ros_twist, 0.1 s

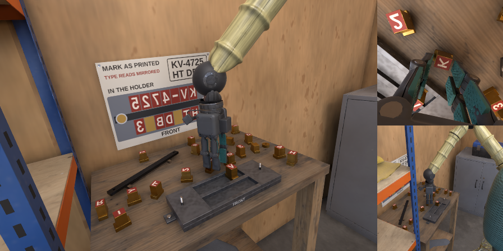R 630 0 43, -1 1 -100, 52 -86 -1, 34. Base. Camera 210 240 316, 88 -36 -32, -41 -91 -11

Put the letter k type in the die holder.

twist: {linear: {x: 0.002, y: 0.003, z: -0.001}, angular: {x: 0.00, y: 0.00, z: -0.04}}
gripper: {position: 0.000}
cmd_vel: {linear: {x: 0.000, y: 0.000}, angular: {z: 0.00}}
